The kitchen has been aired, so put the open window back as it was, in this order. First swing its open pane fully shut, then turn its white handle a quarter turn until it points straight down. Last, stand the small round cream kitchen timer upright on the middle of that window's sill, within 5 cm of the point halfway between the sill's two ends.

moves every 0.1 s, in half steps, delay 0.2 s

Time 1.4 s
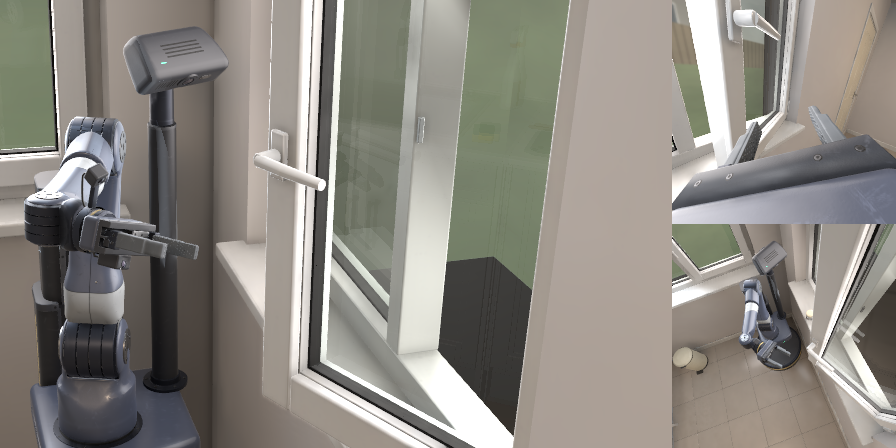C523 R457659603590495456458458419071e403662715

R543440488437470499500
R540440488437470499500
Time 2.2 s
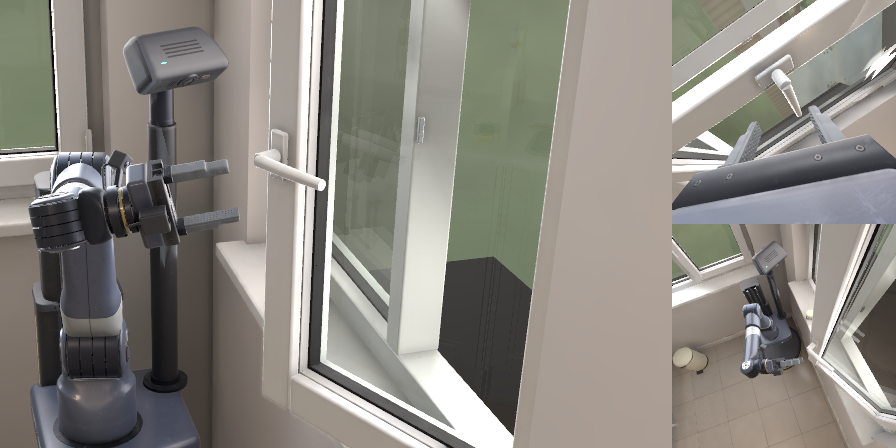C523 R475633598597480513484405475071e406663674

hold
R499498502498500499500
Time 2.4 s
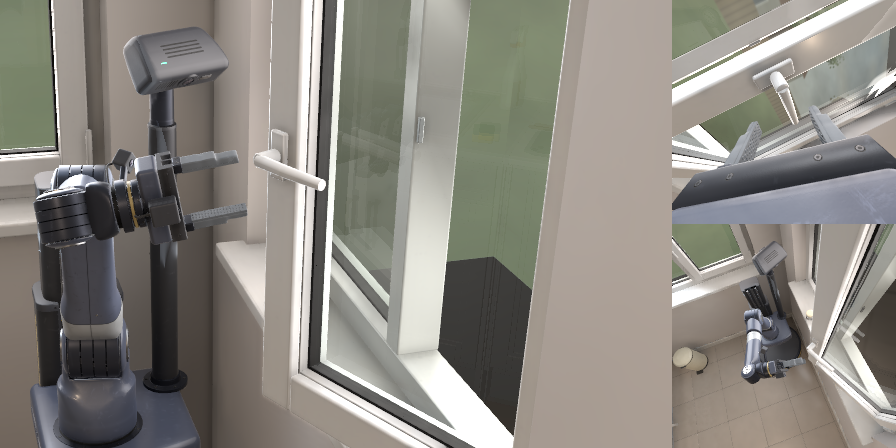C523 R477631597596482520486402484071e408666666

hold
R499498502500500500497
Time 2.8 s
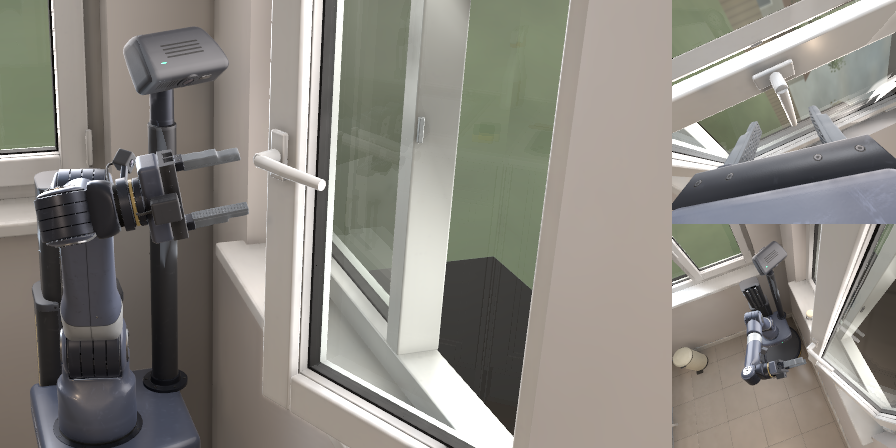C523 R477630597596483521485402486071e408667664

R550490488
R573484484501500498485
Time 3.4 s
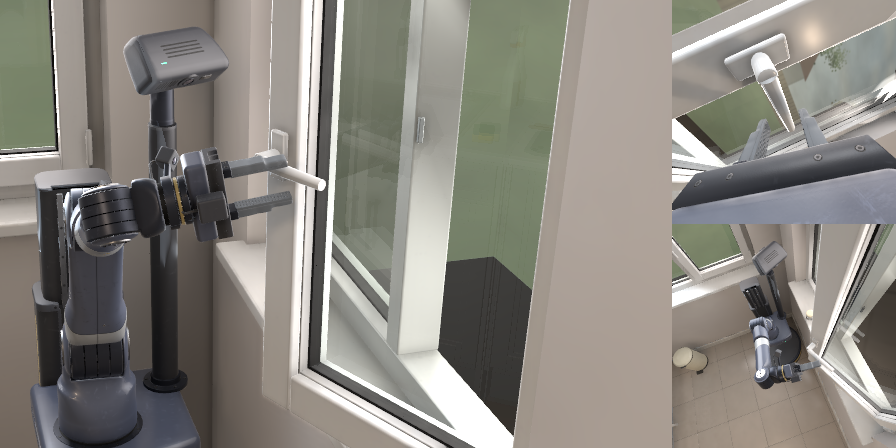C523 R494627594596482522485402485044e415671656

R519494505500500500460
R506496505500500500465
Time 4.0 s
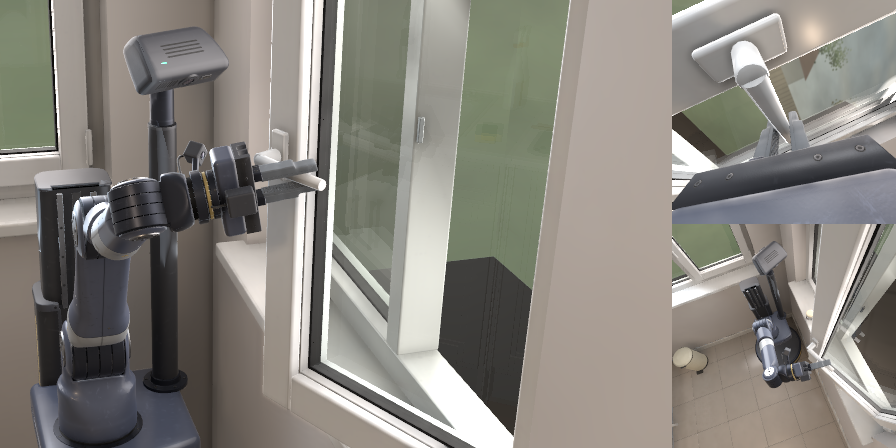C523 R502626594596483521486402485017e419673653

hold
R507500511498504499500
R517498521500508500500
R534498534500514500500
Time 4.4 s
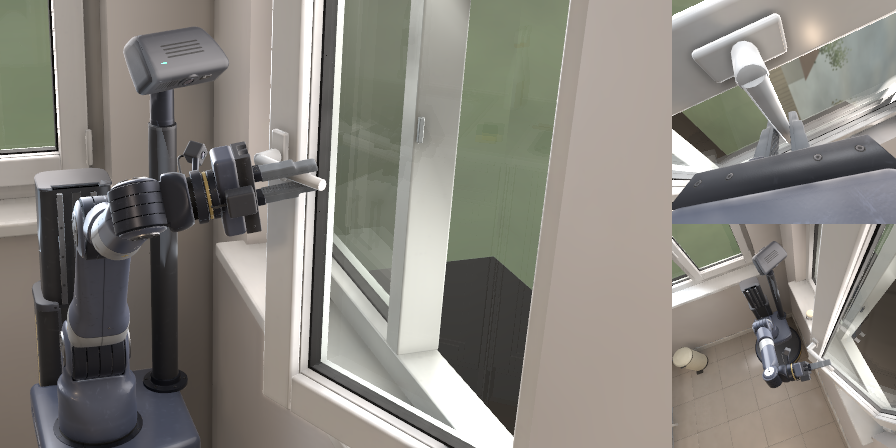C523 R502626594596483521486402485017e419673653

R547498544500518500500
R556498551498520499500
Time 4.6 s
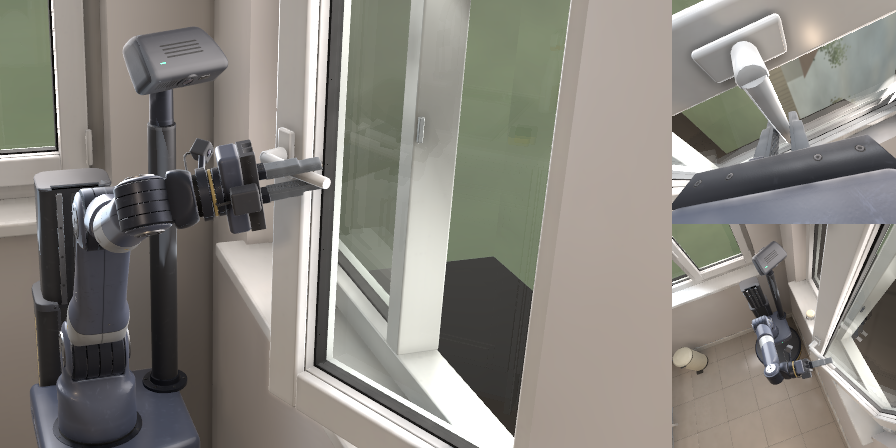C523 R504626597597482517485402485017e419671657

R564496552498522499500
R564496547500522500500
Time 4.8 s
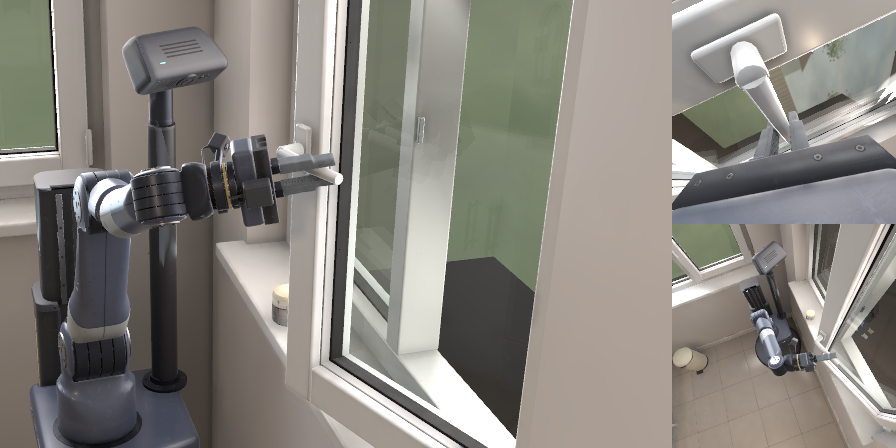C523 R509626602598482510484402486017e418667665

R565496543500520500500
R562496538498518499500
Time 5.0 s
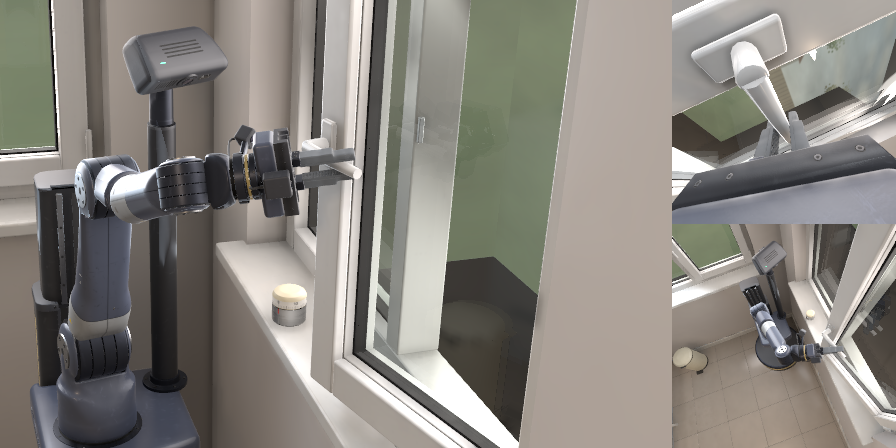C523 R516626608598483500483402488017e417664673

R560496534498518499500
R549496525498516499500
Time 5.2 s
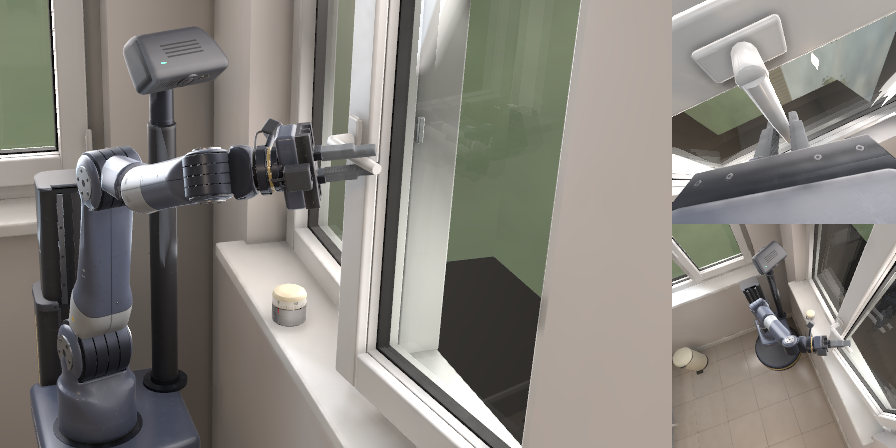C523 R523626613598483492482402489017e417663679

R535496517498510499500
R521496509500506497500
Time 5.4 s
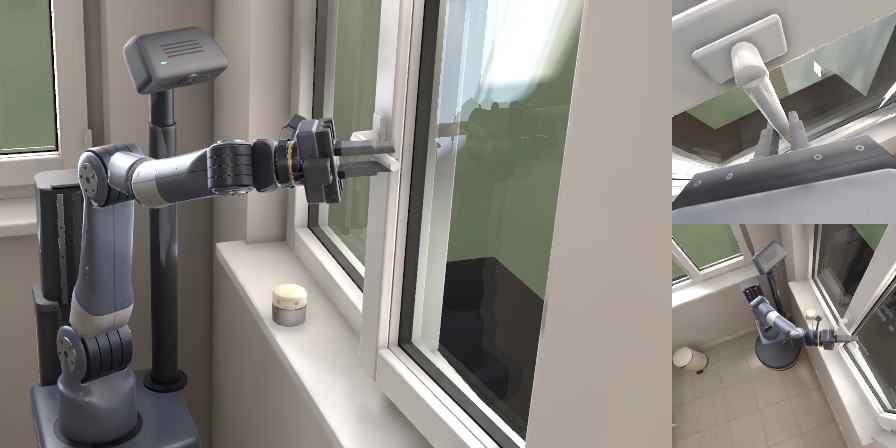C523 R530626617597483485482402491017e417662682

R514496505500504497500
R510496503500504497500
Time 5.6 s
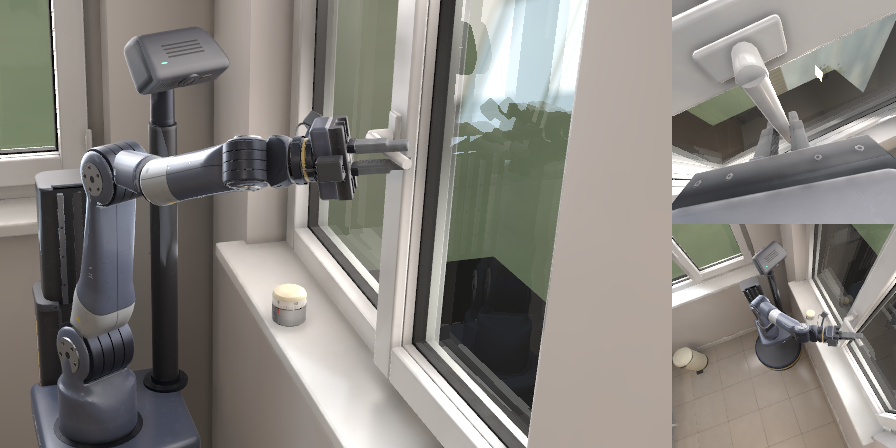C523 R534626619597483481481402492017e418662684

R510496503
R510496503498504499500
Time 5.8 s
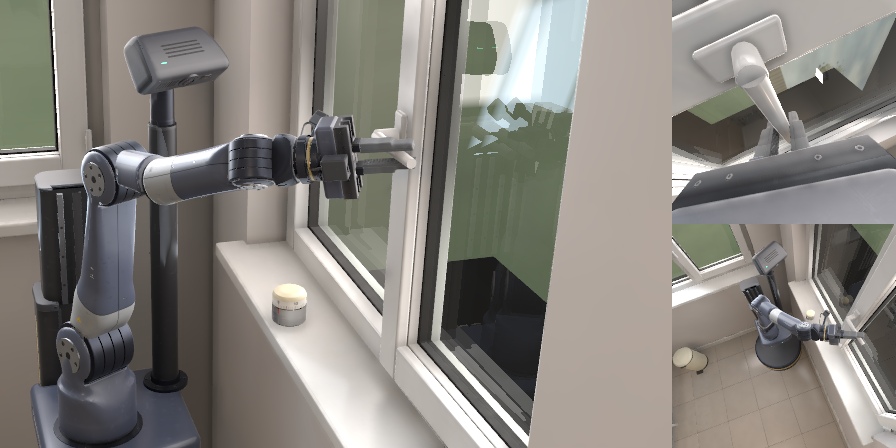C523 R535626619596483480481402492017e418662684

R513496503
R515496504
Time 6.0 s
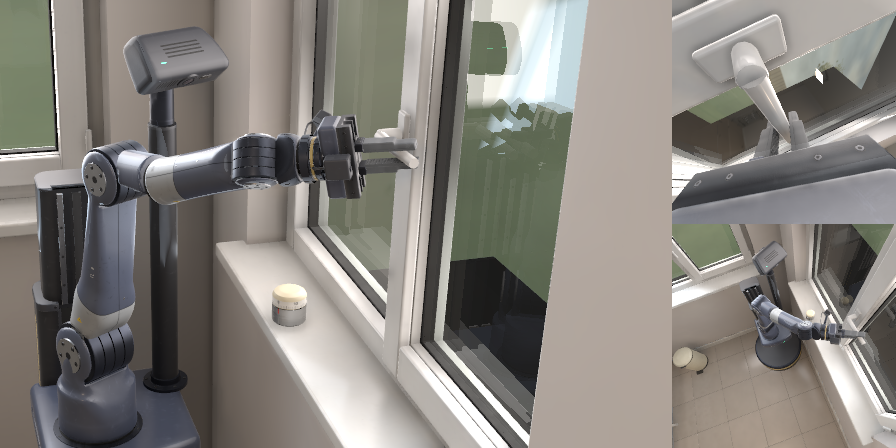C523 R536626620596483479481402492017e419662684

R513496503498502499500
hold
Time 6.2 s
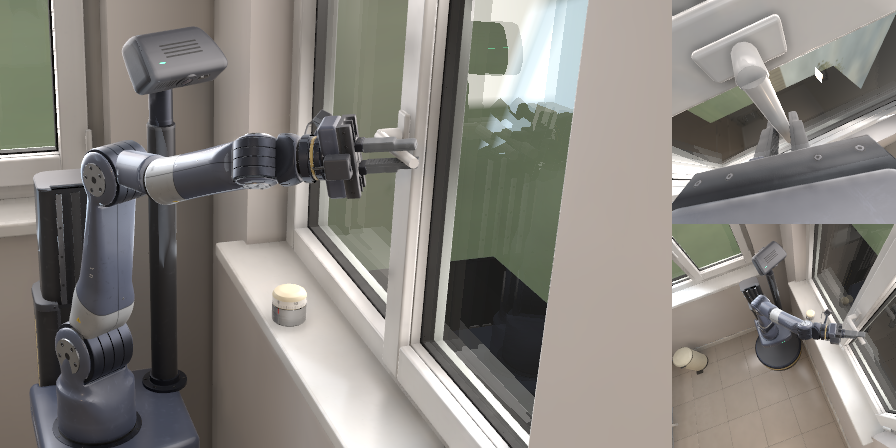C523 R536626620596483478481402492017e419662684

hold
R512508504510502503500
R512524504521500509500
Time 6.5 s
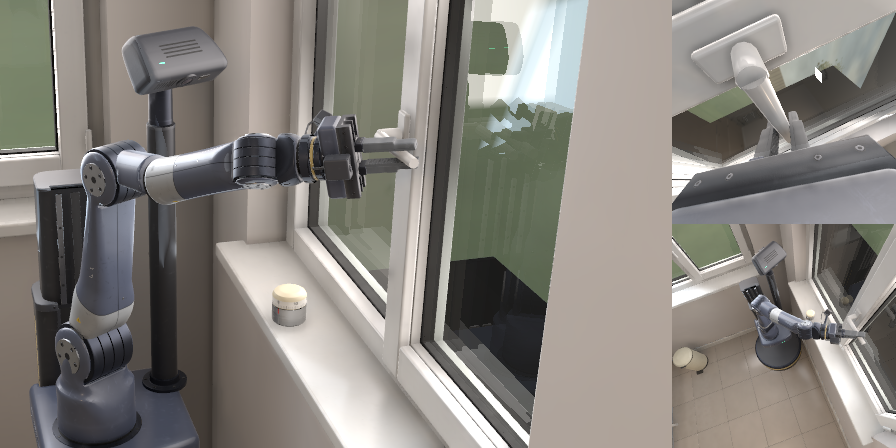C523 R536626620596483478481402492017e419662684

R510546510535498514500
R506566515545496517500
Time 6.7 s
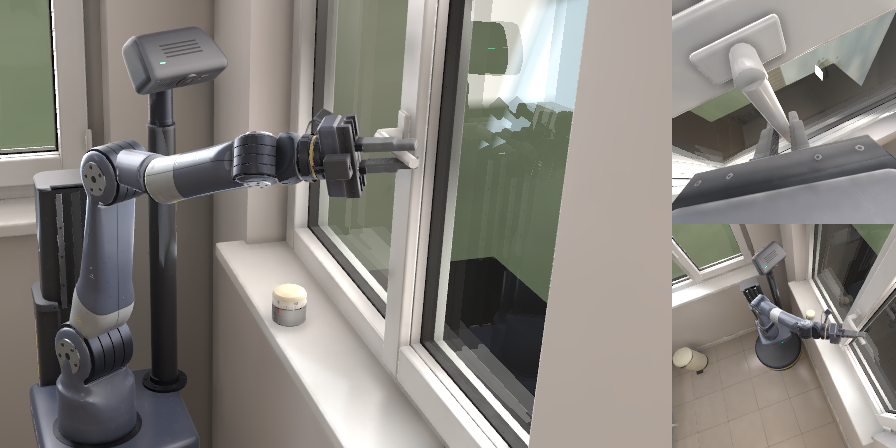C523 R536626620596484476481402490017e419662685

R501570521548496520500
R498568529548496522500
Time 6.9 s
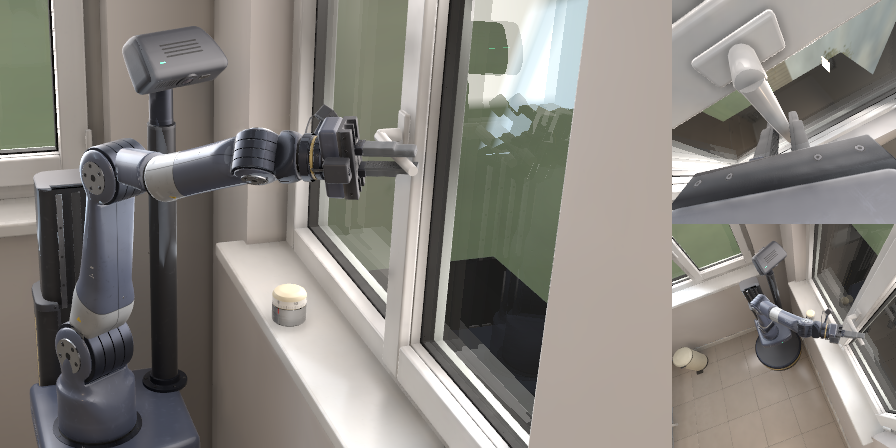C523 R536629620596491474485404476017e418662685

R494564534548496522500
R493558538547496521500
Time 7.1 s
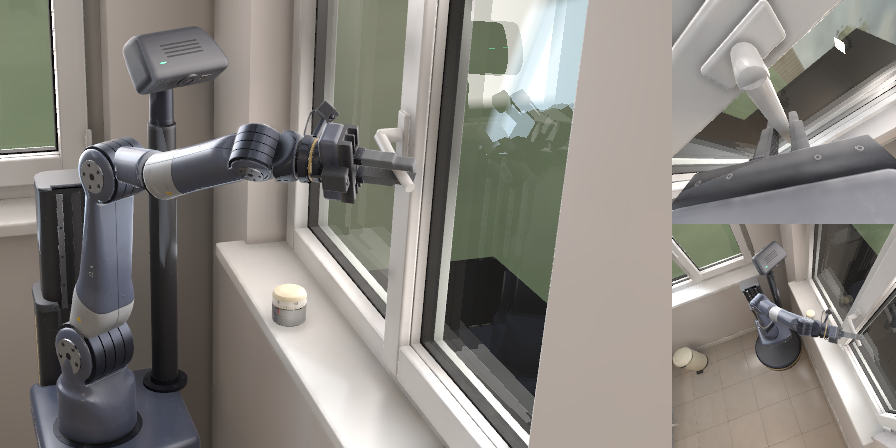C523 R535635621597502474491410458017e417661686

R492552542547496521500
R490546545547496521500
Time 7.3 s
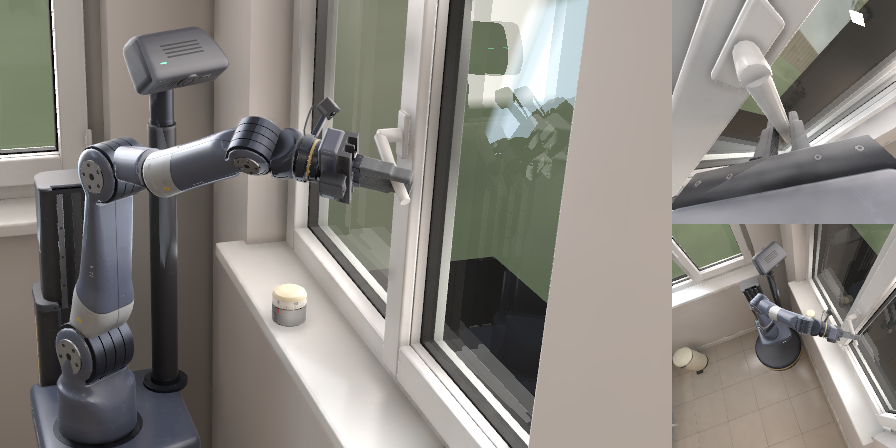C523 R535639623596514476497419441018e417661686

R488540551547496521500
R487536553547496521500
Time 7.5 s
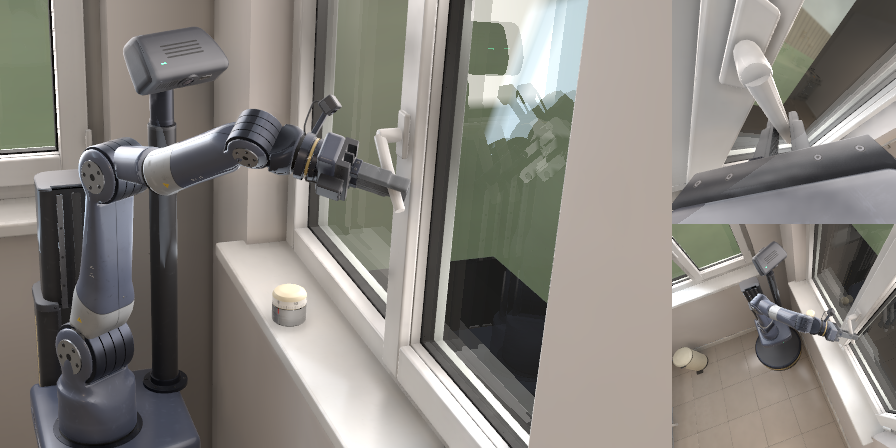C523 R534643626595525480503432427018e417662686

R484528556547496521500
R485524559547496521500
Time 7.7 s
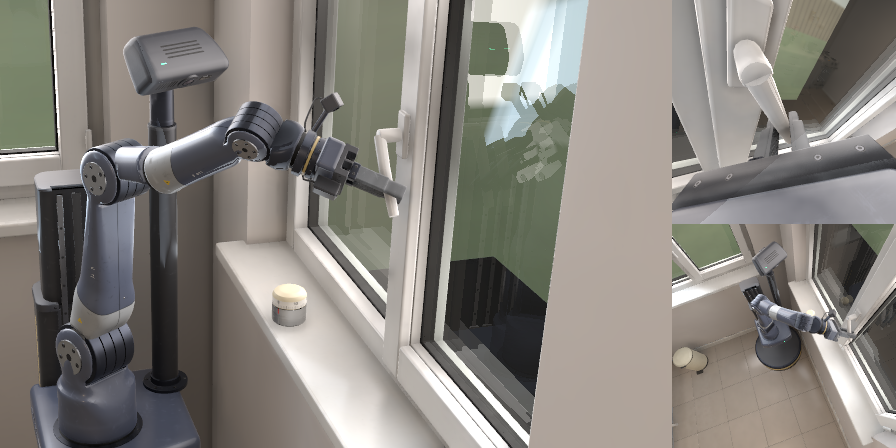C523 R532646629593534486507448415018e418662686

R485516559544496519500
R484512556541496519500
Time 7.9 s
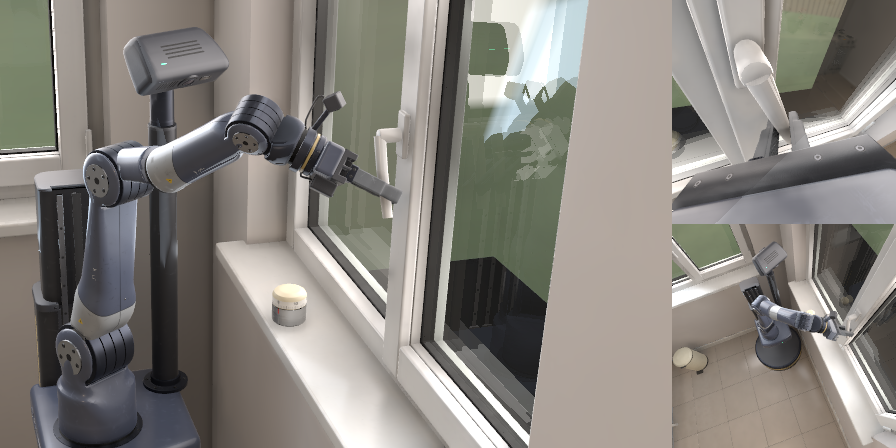C523 R531648633590543494510465407018e419662685

R486506550532494515500
R490504543521494512500
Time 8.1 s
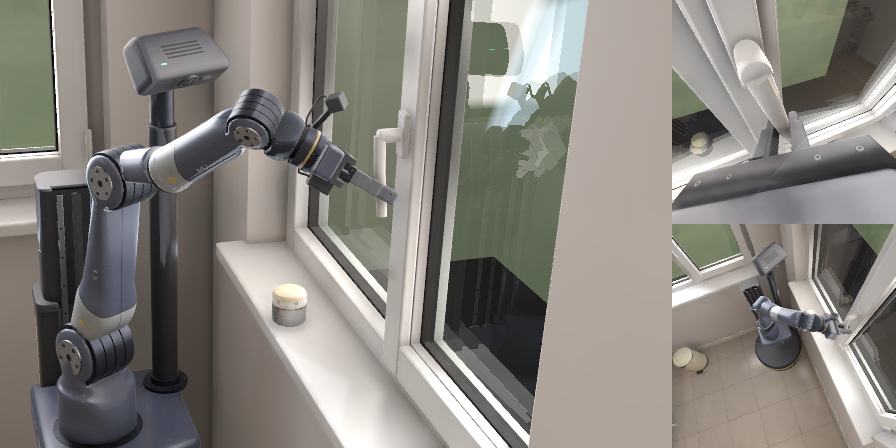C523 R529649637587549502511483402018e421663683

R491502538515494509500
R493500535512494507500
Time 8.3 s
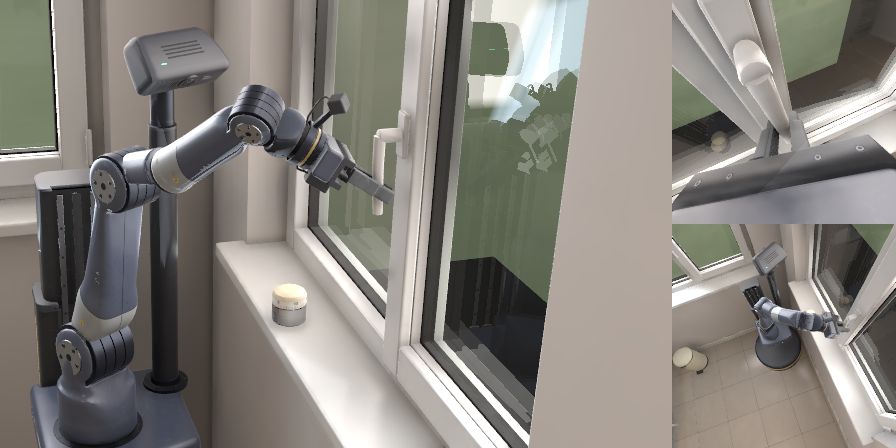C523 R529650640585552508512495401018e422663682

R491500534
hold
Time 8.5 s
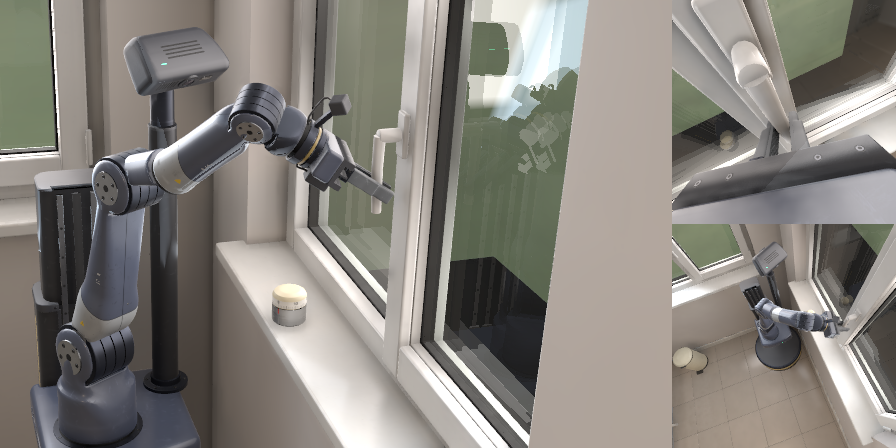C523 R528650640584553510512500401017e424664681

R493500532
hold
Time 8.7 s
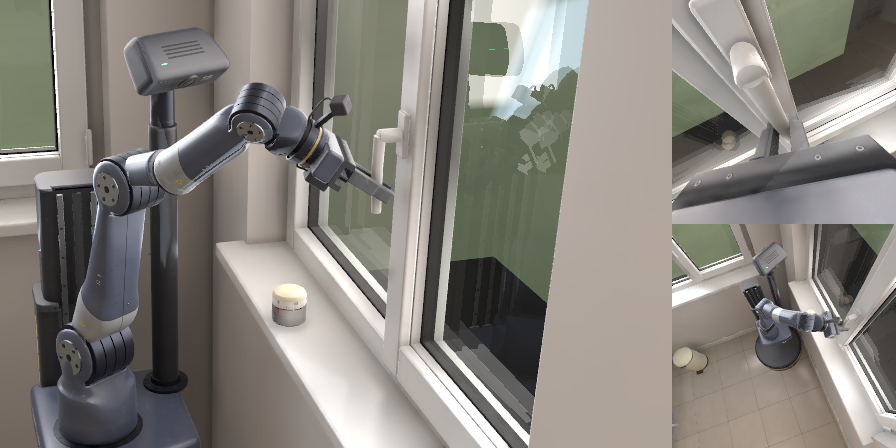C523 R528650640584553511512501401017e424664680

R494500531503494502513
R497500518502496501500
R498500503500500500517
R499500502
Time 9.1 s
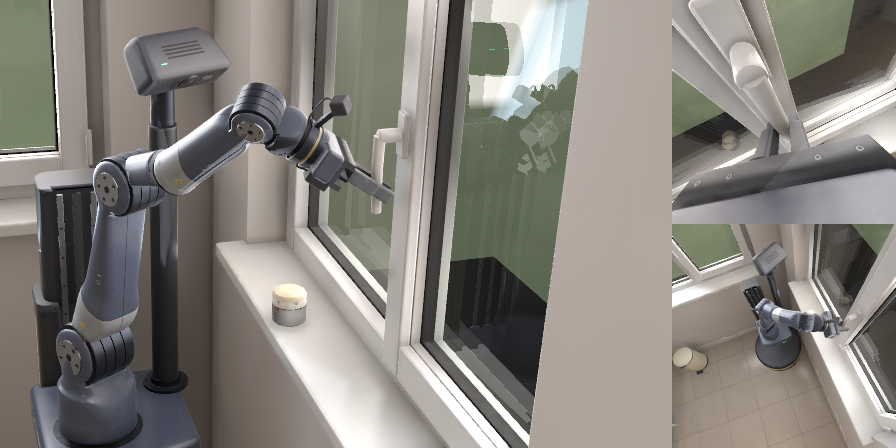C523 R528650640584553511512501401017e424664680

R499500502
R498502493
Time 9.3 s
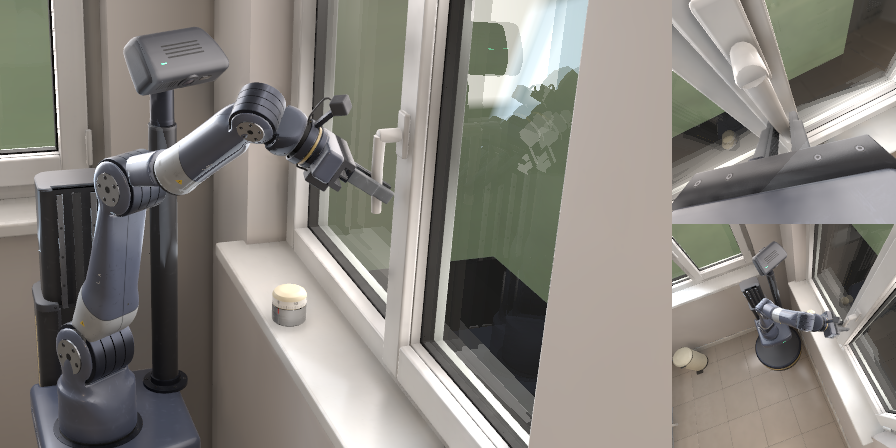C523 R528650641584553511512501401022e424664680

R493500492500500500533
R480494497
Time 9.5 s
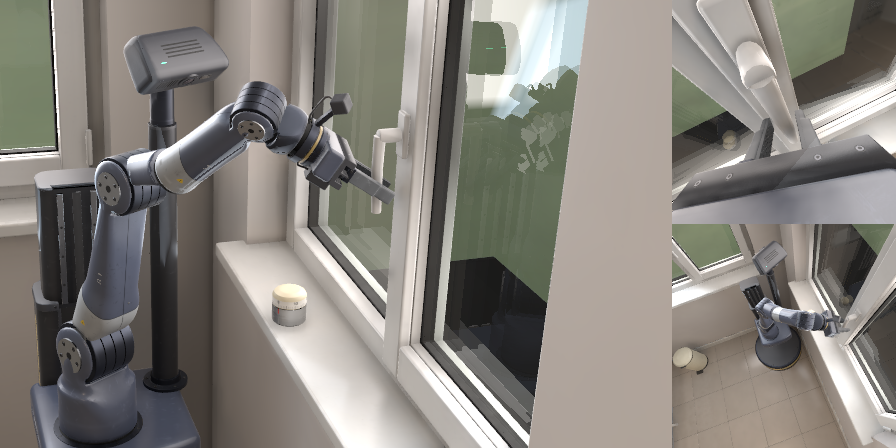C523 R528650641584553511512501401034e425664680

R462490501497498500540
R441492515484488501532
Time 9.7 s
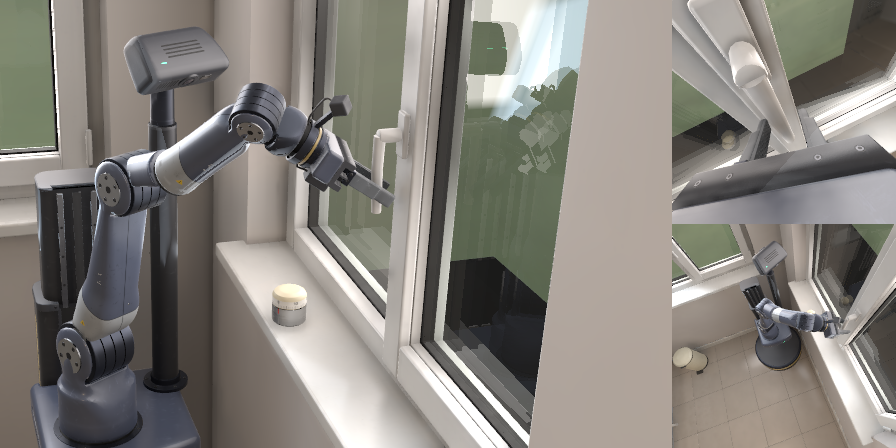C523 R528650640584553511512501401047e425664679

R427498532470474499532
R426512546459464501500
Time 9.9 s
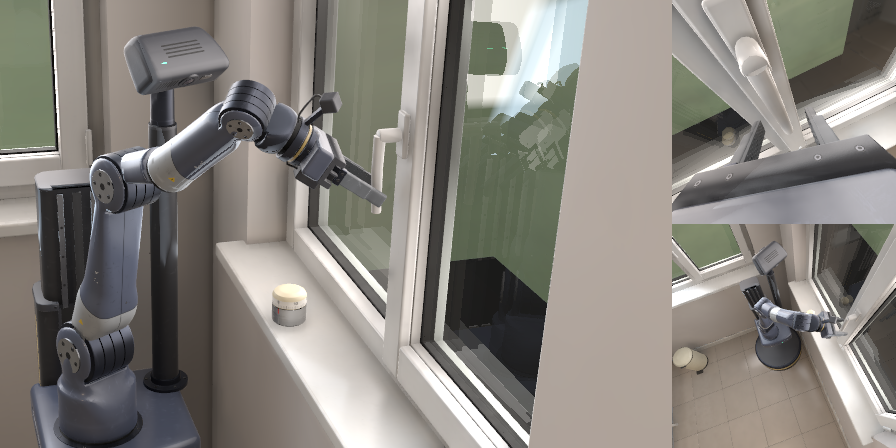C523 R523649640584554511514499401065e423664680

R435526554452458503500
R445534558450456502500
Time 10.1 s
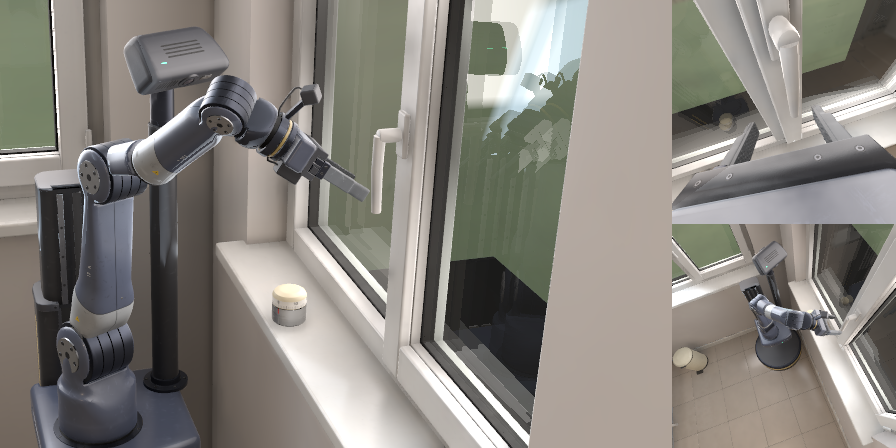C523 R517649643583555512521489403079e417662685

R452538559449456501500
R455544558449456501500
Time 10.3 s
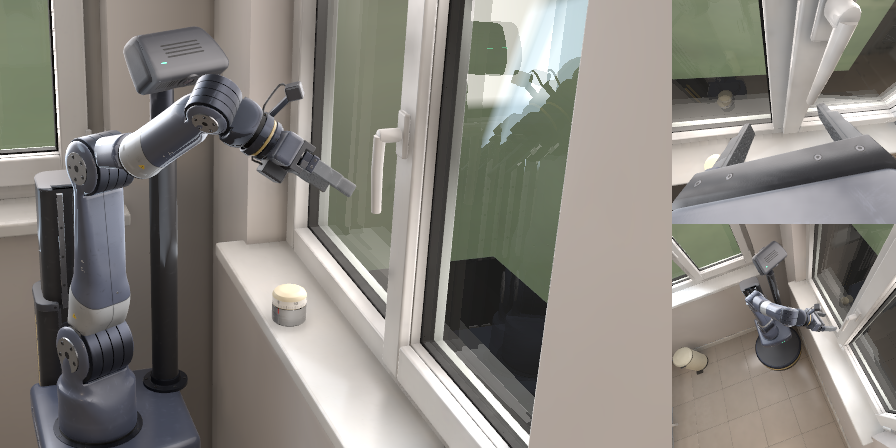C523 R508653651580559515540468414093e410660691

R456548560449454501500
R460548558450454502500
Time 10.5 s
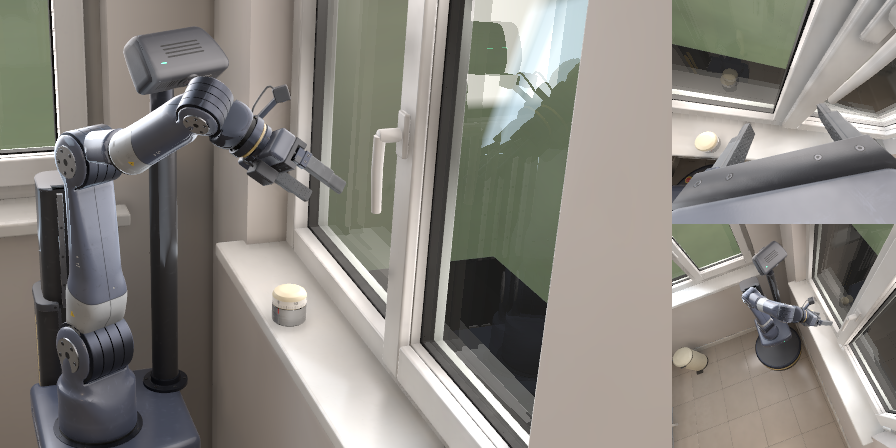C523 R503657657577562517553452430093e405660696

R460550558450452502500
R461554556452452500500
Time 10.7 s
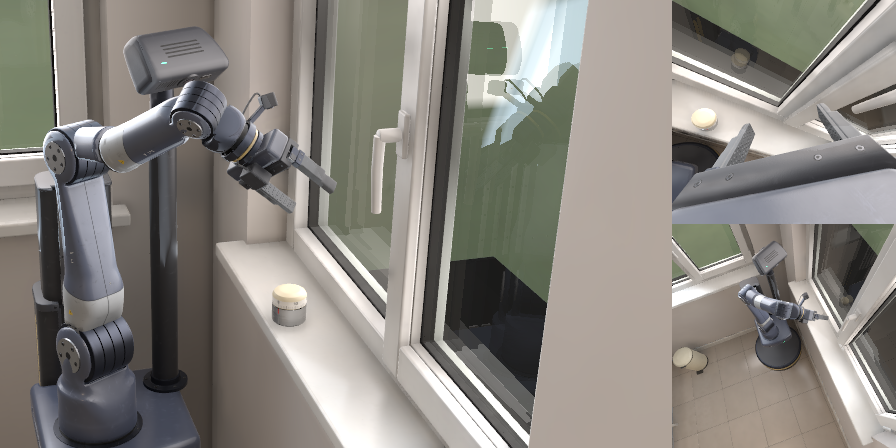C523 R499663664574565518564441450093e399660702

R464554553453452502500
R465554551453452502500
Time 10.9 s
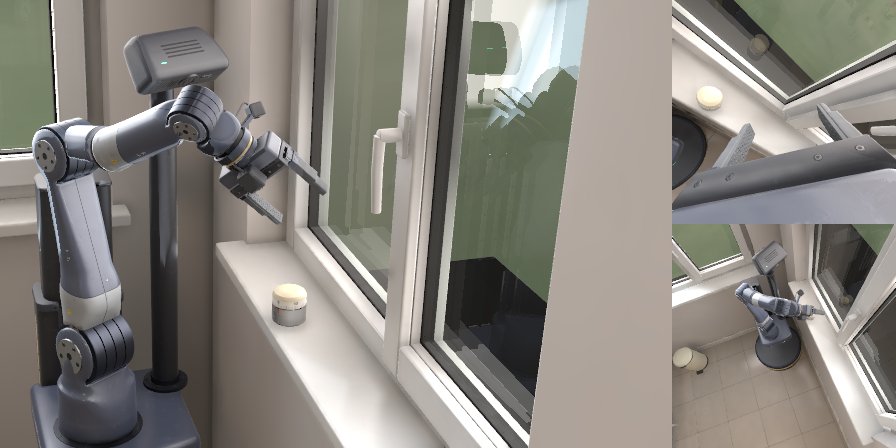C523 R495669670571568518571434475093e393661706

R467556553452452500500
R469558549453452502500
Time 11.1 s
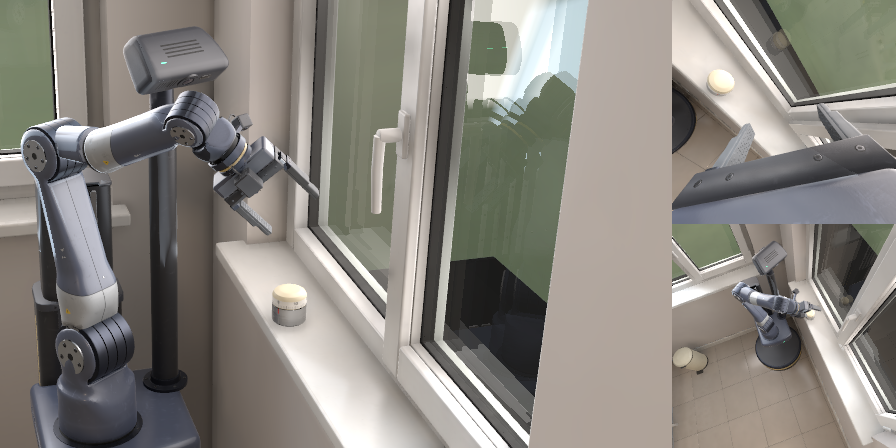C523 R492673675568571518573432494093e388662709

R470558545454450500500
R471558544454448500500
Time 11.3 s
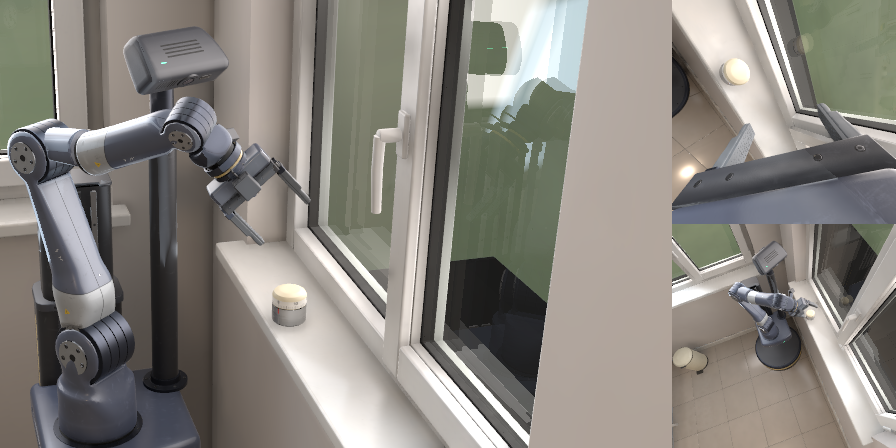C523 R487681682564575516571434526093e381664710

R474556543454450500500
R479558540456450501500
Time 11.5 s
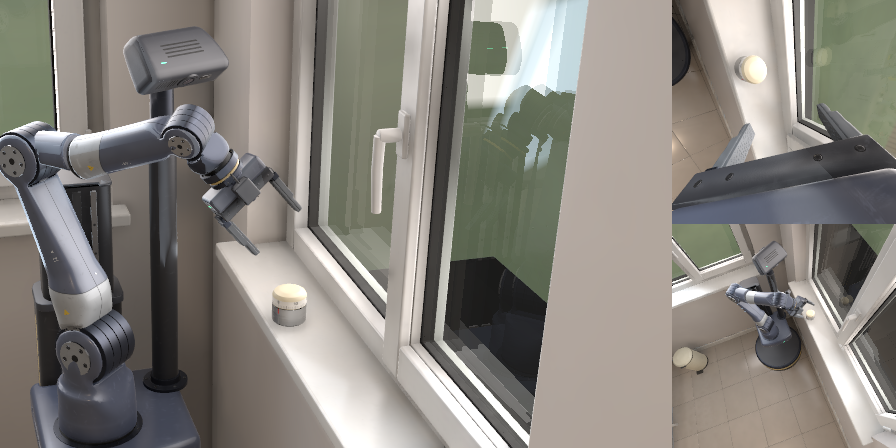C523 R484688687561578515563441550093e376665711

R482558537456450501500
R485558532456450501500
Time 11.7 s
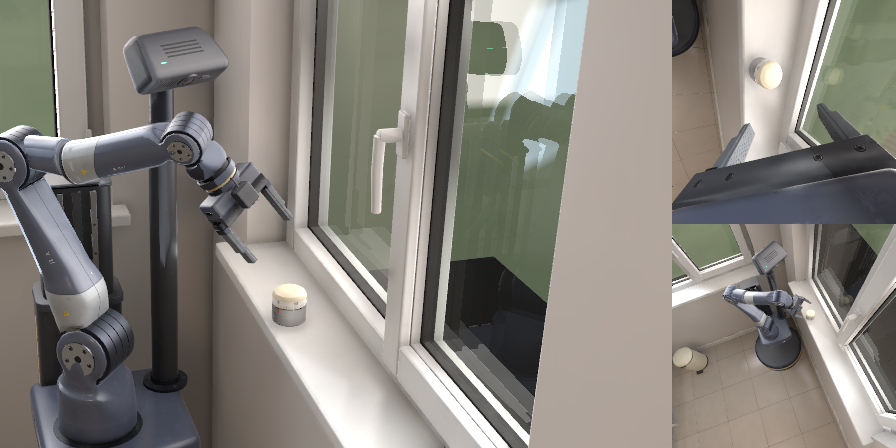C523 R482694692559580512551451571093e370667709

R491556528457450500500
R497552523460452499500
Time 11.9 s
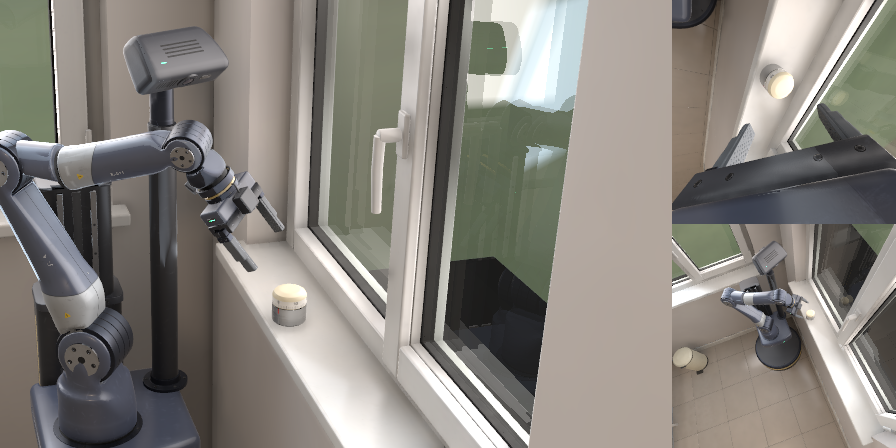C523 R480701696556582510536466587093e366668705

R505548516462456501500
R510536510472466501500
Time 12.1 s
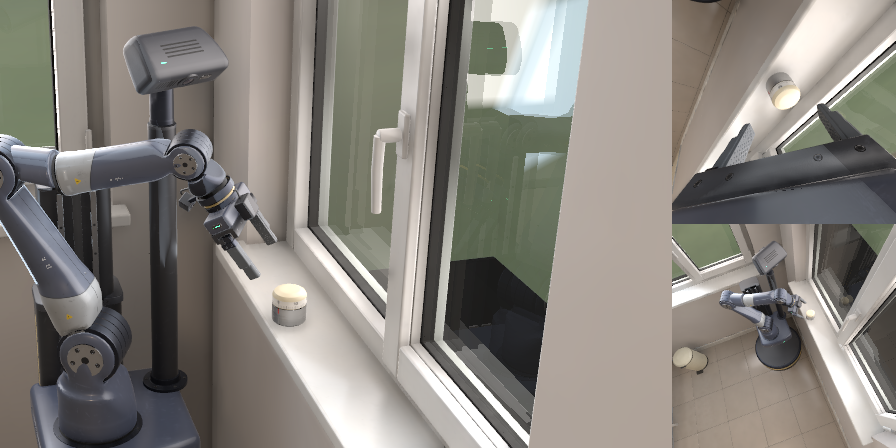C523 R479706698555583507523477595093e364669701

R510522503483478499500
R506512499492488501500
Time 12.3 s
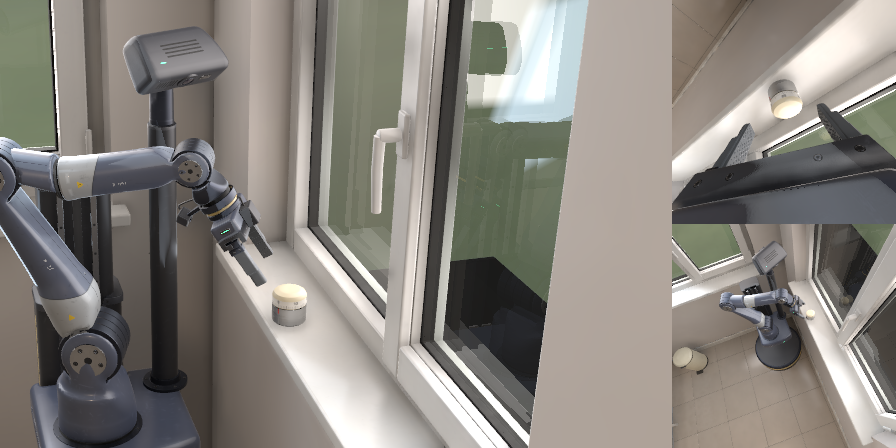C523 R480712700554584503502495600093e364669698

R501502498497496500500
hold
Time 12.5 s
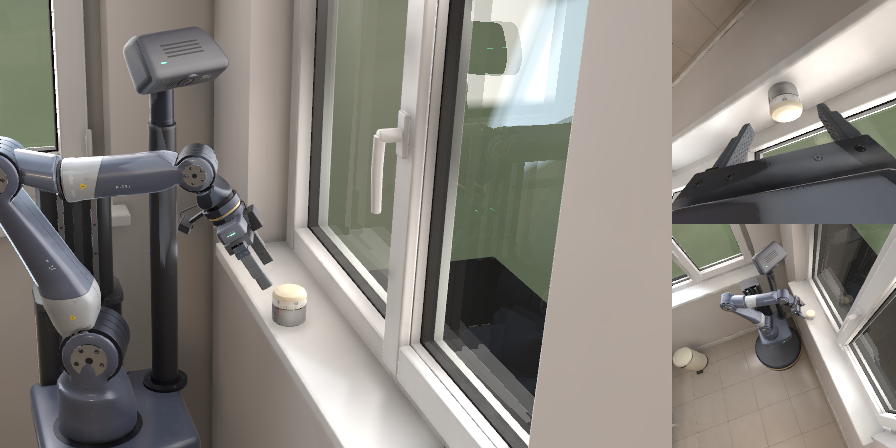C523 R481715701554584503495500600093e365668697

hold
hold
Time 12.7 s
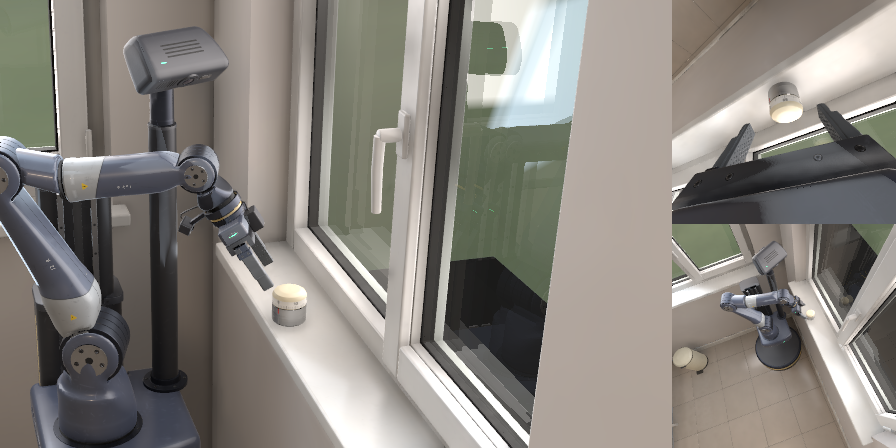C523 R481715700553584503494500600093e366668697

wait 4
R506514499
R516532499500500500494
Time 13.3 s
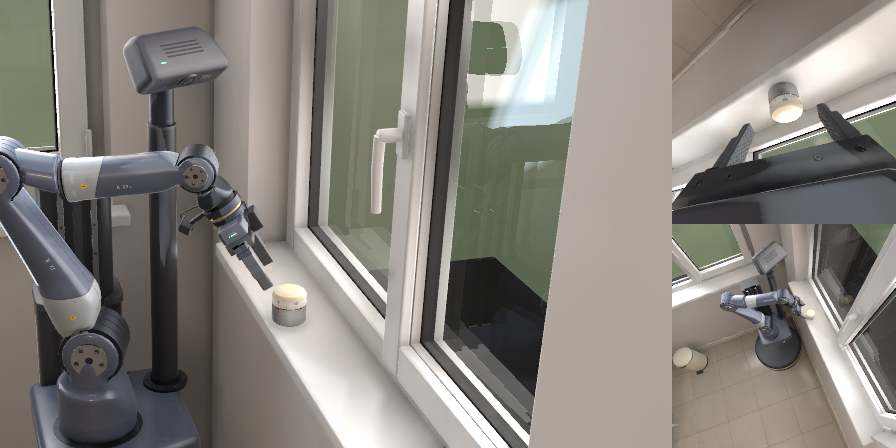C523 R481714700554584503494500600093e366668697

R527552501
R536564503500500500496
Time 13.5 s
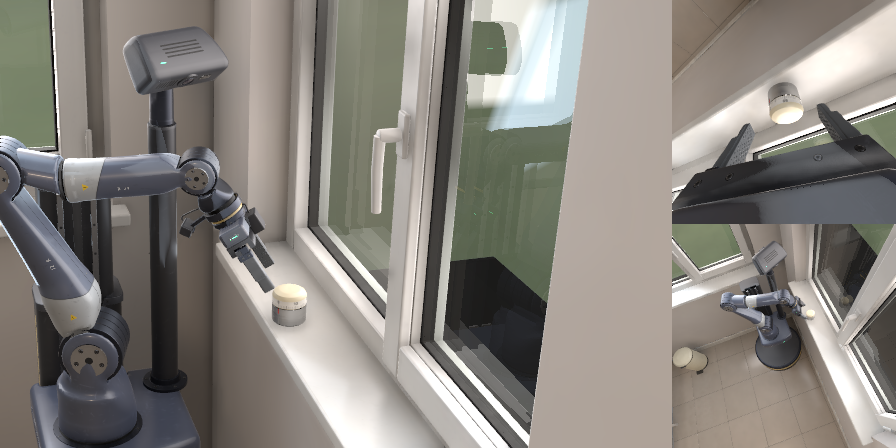C523 R482717700554584503494500600093e366668697

R534562501
R527550501
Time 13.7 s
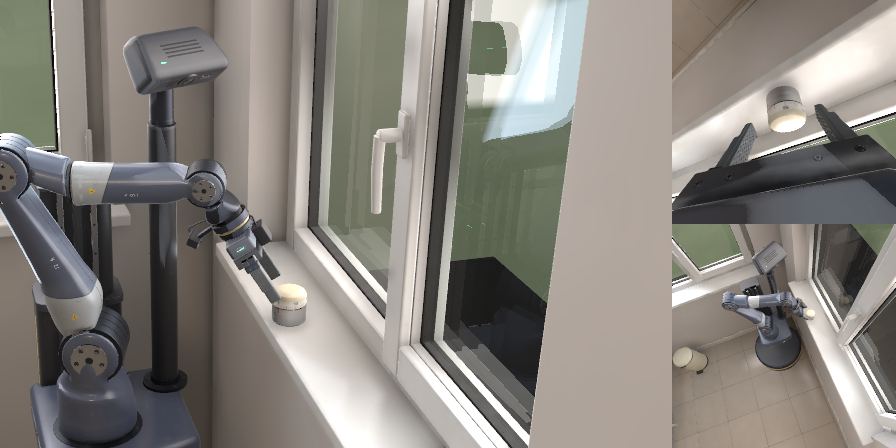C523 R485723701553584503494500600085e369667697

R520536500
R514526501500500500469
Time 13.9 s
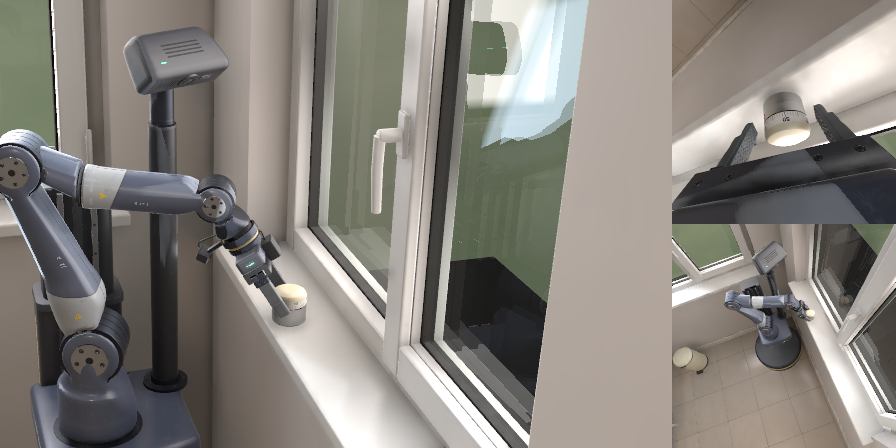C523 R489729701553585503494500600085e374665697

R507512501
hold
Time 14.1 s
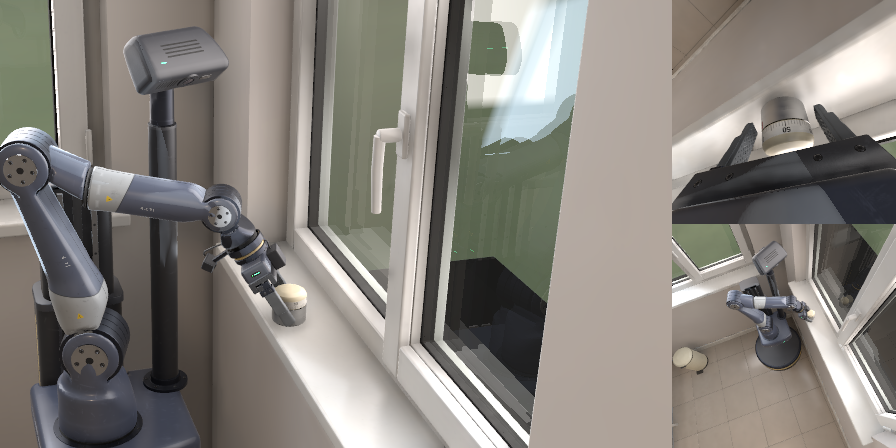C523 R491733701553585503494500600080e378664697

hold
R498500499
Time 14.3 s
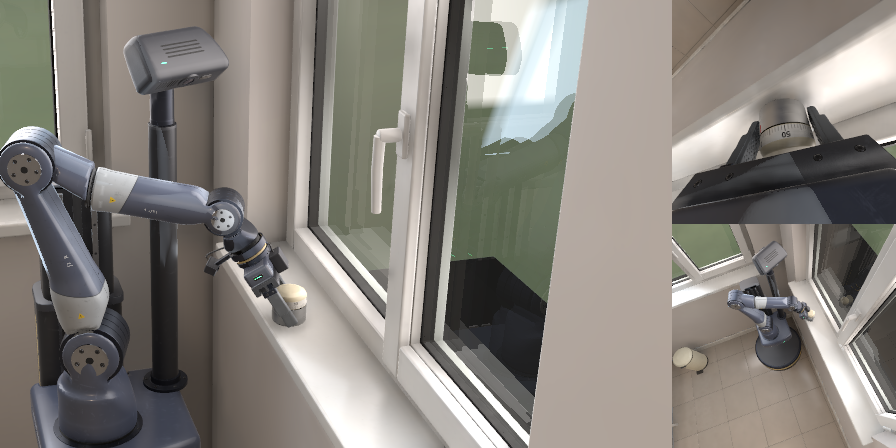C523 R492734701553585503494500600063e379663697

hold
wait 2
R501484496500502500500
